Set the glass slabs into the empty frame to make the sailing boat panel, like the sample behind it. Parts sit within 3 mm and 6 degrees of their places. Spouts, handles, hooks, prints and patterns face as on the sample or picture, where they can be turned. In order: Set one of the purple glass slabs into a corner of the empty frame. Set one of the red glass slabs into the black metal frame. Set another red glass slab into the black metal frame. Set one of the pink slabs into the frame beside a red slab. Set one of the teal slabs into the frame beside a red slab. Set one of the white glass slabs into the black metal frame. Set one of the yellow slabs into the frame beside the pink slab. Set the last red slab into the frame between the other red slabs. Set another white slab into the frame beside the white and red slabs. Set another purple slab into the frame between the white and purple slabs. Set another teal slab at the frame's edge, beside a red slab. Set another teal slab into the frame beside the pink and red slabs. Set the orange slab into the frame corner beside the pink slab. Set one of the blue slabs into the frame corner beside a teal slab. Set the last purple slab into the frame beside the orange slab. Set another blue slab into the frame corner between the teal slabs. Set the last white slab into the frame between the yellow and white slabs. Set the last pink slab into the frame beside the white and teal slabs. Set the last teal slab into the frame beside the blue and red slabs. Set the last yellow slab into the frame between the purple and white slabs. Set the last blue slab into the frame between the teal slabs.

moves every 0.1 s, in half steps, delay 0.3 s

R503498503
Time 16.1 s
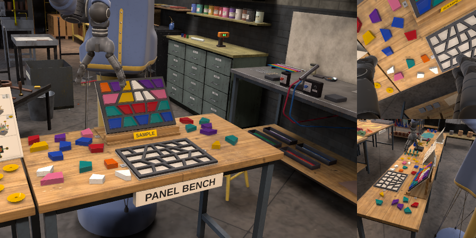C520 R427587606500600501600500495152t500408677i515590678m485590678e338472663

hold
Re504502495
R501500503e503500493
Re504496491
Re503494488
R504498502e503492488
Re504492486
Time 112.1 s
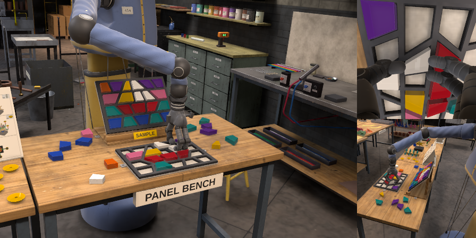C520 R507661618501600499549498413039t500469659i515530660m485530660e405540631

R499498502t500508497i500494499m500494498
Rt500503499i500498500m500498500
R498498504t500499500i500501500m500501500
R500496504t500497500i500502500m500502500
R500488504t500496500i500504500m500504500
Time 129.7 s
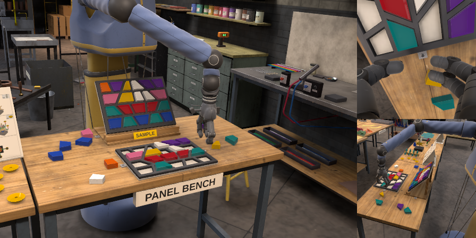C520 R544651627500600502493498600046t500465659i515534660m485534660e447518642

R582504595500580500500
R579510591501576498500
R568516580501570498500
R555520566500564500500e556542553
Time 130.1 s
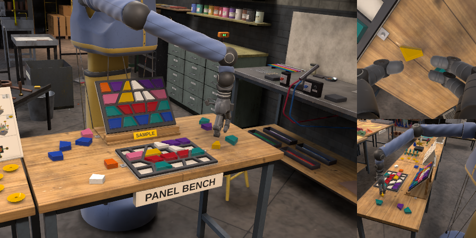C520 R562652647500600502550498587046t500465659i515534660m485534660e461527651

R535518541498544499500e542528539
R519512523498524499500
R505504509
hold
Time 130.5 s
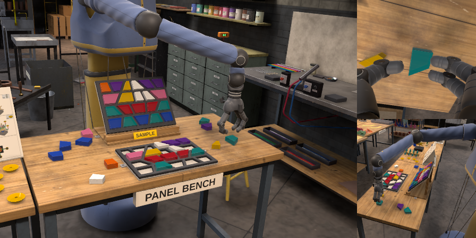C520 R575656660501600501583499555046t500465659i515534660m485534660e471535661

R499498502
hold
hold
hold
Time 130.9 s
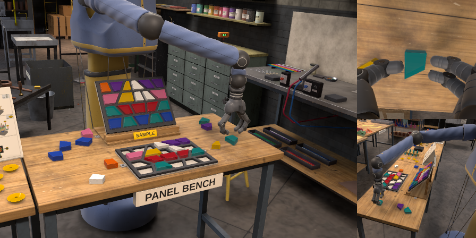C520 R576657661501600501585498553046t500465659i515534660m485534660e472536661

R498504499
R499512497
R499518497
R500520500
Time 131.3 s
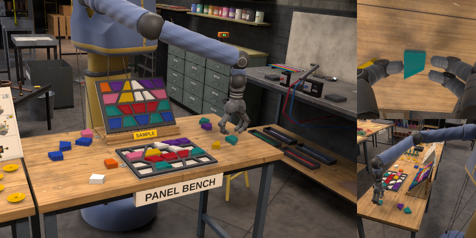C520 R576657661501600501584498553046t500465659i515534660m485534660e472536661

R499516502
R498510504
hold
hold
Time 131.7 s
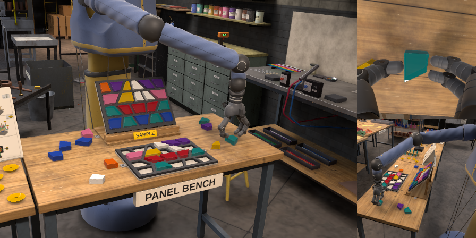C520 R576662660501600501585498553046t500465659i515534660m485534660e473539663

hold
R501498503t500507500i500491500m500491500
Rt500499500i500499500m500499500
Rt500504498i500495499m500495499
Ri500498499m500498499
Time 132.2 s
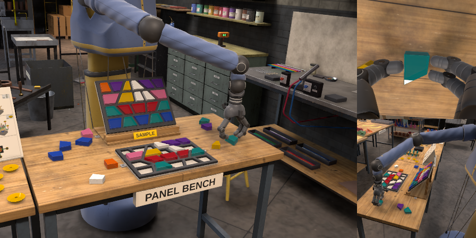C520 R576662660501600501584498553044t500466659i515533660m485532660e473539663

Rt500504498i500496499m500496499
Rt500503499m500497499
hold
Rt500504499
R498494504
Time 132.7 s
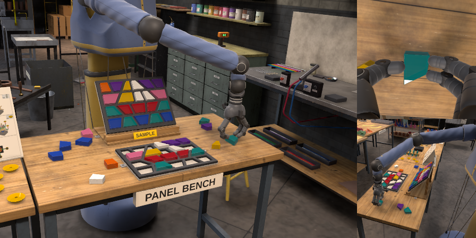C520 R576662660502600501585498553039t500468659i515529660m485529660e473539663

R498484504
R496472498t500506498i500496499m500496499
R492458494500496500500
R474452485500486500500t500507497i500495498m500495498
R453452467500476500500
R431462448500468500500t500508497i500493498m500493498
